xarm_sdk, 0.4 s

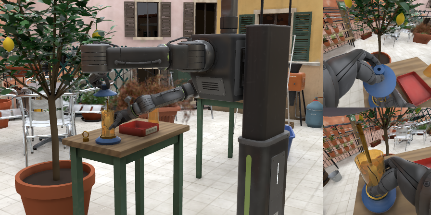R 567 157 73, 26 72 -64, 94 -34 1, 52, tips 13 8 104, 18 72 106, 3 73 105, -10 70 102, -23 68 92. L 575 165 257, 11 -63 -77, -98 -18 0, 23, tips 12 -22 104, 20 -56 105, 6 -58 105, -8 -33 49, -18 -33 44. Base. Camera -669 1188 448, 65 -74 -18, -75 -66 0
right.set_servo_cartesian([567.1, 157.2, 72.8, 179.6, -50.0, 70.4])
right.set_gripper_position(544)
right.move_thumb(13.3, 8.3, 104.5)
right.move_index(17.9, 72.0, 105.6)
right.move_middle(3.4, 72.9, 105.2)
right.move_ring(-10.4, 70.2, 102.4)
right.move_little(-22.8, 68.0, 91.9)
left.set_servo_cartesian([575.4, 165.3, 256.6, 180.0, -40.0, -79.8])
left.set_gripper_position(240)
left.move_thumb(12.1, -21.6, 104.1)
left.move_index(20.1, -56.5, 105.2)
left.move_middle(5.6, -57.6, 105.1)
left.move_ring(-8.3, -33.3, 49.0)
left.move_little(-17.9, -33.2, 43.9)
base.move(0.0, 0.0, 0.0)

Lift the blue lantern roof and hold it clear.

right.set_servo_cartesian([567.2, 157.8, 102.8, 179.7, -50.0, 70.3])
right.set_gripper_position(386)
right.move_thumb(13.3, 26.3, 102.4)
right.move_index(17.2, 63.6, 105.4)
right.move_middle(3.5, 67.7, 104.5)
right.move_ring(-9.4, 68.1, 102.3)
right.move_little(-22.8, 68.2, 91.8)
left.set_servo_cartesian([655.8, 197.9, 259.2, 179.9, -40.0, -79.8])
left.set_gripper_position(83)
left.move_thumb(13.6, -34.7, 101.1)
left.move_index(19.1, -49.5, 104.0)
left.move_middle(5.4, -50.6, 102.8)
left.move_ring(-8.4, -33.8, 48.3)
left.move_little(-17.7, -33.8, 43.2)
base.move(-0.1, -0.1, 0.0)
